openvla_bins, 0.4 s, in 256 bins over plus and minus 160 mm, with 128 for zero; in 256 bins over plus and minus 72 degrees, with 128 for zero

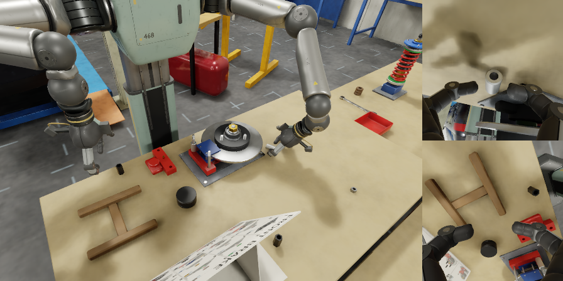R -316 58 698, -2 74 67, -15 -67 73, 47, tips 0 -33 129, 23 103 129, 0 32 130, -23 102 129. L 248 27 1005, -44 40 81, -51 63 -59, 36, tips 0 28 129, 23 -102 129, 0 -26 131, -23 -101 131. Base. Camera 707, 1 -74 -67

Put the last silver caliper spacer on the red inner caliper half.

128 128 128 128 128 128 96 128 128 128 128 128 128 128 128 128 128 128 128 127 135 135 128 127 127 56 128 125 128 128 128 128 128 132 128 128 128 128 128 128 128
